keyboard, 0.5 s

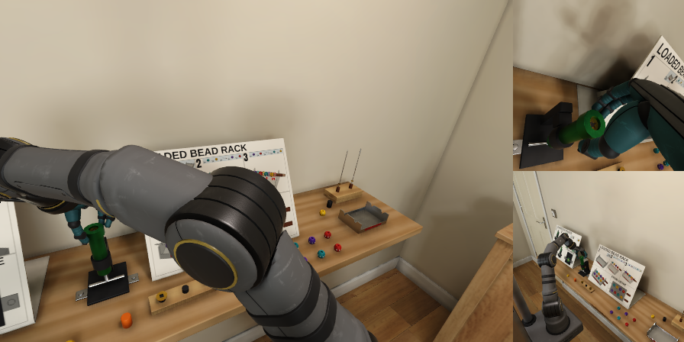R -297 353 403, 0 100 1, 20 -1 98, 40, tips 9 13 104, 18 65 105, 3 65 105. Base. Camera 516, 3 44 90, 100 -7 0

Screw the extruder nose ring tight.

> f2 x9 thumb 2 8 0 index 0 -6 0 middle 0 -6 0
